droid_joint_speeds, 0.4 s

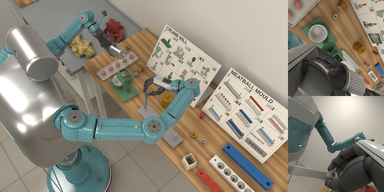R joints 81 48 -73 60 150 -104 -75, 440 -256 1117, -42 45 -79, -11 84 54, 12, tips 16 32 124, 24 59 125, 7 60 125. L joints 53 20 -22 101 85 -95 143, 479 29 1168, -2 -100 3, -4 3 100, 53, tips 15 -13 124, 24 -80 125, 6 -80 125. Torso joints 358. Base. Camera -94 -757 2150, 40 40 -83, 71 -70 1

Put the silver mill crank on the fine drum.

[0.00, -0.01, 0.00, -0.01, 0.00, 0.00, 0.00, 1.00, 0.000, 0.000, 0.000, 0.000, 0.000, 0.000, 0.000, 0.000, 0.000, 0.00, 0.00, 0.00, -0.01, 0.00, 0.00, 0.00, 0.61, 0.000, 0.000, 0.000, 0.000, 0.000, 0.000, 0.000, 0.000, 0.000, 0.000, -0.068, -0.020, -0.191]
